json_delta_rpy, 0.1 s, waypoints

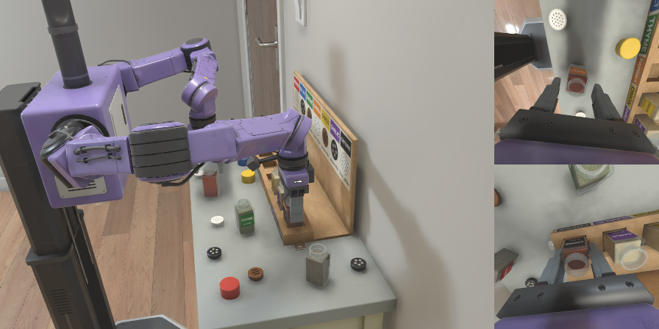R 524 -240 65, 0 0 -100, -1 100 0, 45. L 339 -20 89, 0 0 -100, 97 -24 0, 58. Base. Camera 340 -1089 660, 9 88 -47, 99 -13 -7

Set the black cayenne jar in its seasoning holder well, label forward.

{"right": {"position": {"x": 0.3, "y": -0.1, "z": -1.2}, "rotation": {"roll": 0.1, "pitch": 0.0, "yaw": 0.0}, "grip": 0.37}, "left": {"position": {"x": -0.3, "y": -0.3, "z": -35.7}, "rotation": {"roll": -0.2, "pitch": 0.1, "yaw": 0.3}}}
